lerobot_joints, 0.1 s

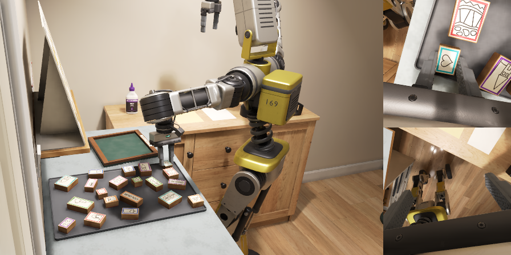R joints -24 140 54 84 -45 108 -144, 386 -254 451, 0 0 -100, 0 -100 0, 110. L joints 97 74 -126 136 -103 79 -145, 241 290 33, -18 10 -98, 48 88 0, 30. Torso joints 452. Base. Camera -419 1330 756, 43 -80 -42, -86 -50 7
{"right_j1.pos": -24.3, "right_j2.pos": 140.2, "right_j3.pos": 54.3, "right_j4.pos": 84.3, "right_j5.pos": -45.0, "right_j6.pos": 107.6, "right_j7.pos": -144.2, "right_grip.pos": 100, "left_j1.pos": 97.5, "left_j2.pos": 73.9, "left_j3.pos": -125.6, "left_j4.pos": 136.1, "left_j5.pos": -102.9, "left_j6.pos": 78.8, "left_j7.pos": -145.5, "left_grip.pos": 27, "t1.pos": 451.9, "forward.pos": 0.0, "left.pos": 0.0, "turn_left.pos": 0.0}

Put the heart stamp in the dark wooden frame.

{"right_j1.pos": -24.3, "right_j2.pos": 140.2, "right_j3.pos": 54.3, "right_j4.pos": 84.3, "right_j5.pos": -45.0, "right_j6.pos": 107.6, "right_j7.pos": -144.2, "right_grip.pos": 100, "left_j1.pos": 98.1, "left_j2.pos": 74.2, "left_j3.pos": -125.2, "left_j4.pos": 136.5, "left_j5.pos": -102.2, "left_j6.pos": 79.5, "left_j7.pos": -145.6, "left_grip.pos": 19, "t1.pos": 451.9, "forward.pos": -0.1, "left.pos": 0.0, "turn_left.pos": 0.0}
